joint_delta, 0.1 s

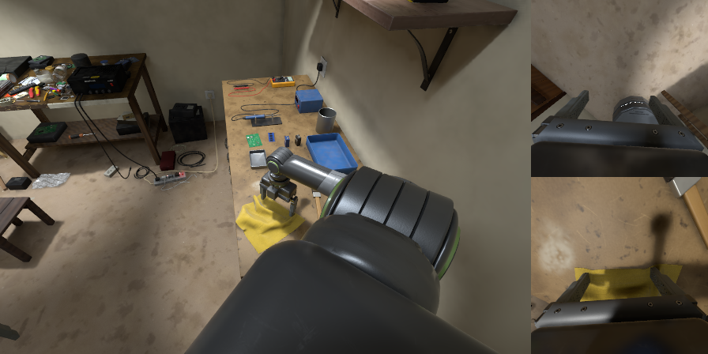R joints -3 46 87 47 -84 88, 371 -517 14, 0 1 -100, -100 2 0, 110. L joints 44 8 50 10 -93 5, 640 233 58, 0 0 -100, 0 -100 0, 110. Torso joints 789. Head -54 47. Camera 101 -66 719, 39 -55 -73, -81 -58 0

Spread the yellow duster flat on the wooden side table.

R523510446502516407499 L501500499500500500500 E500500
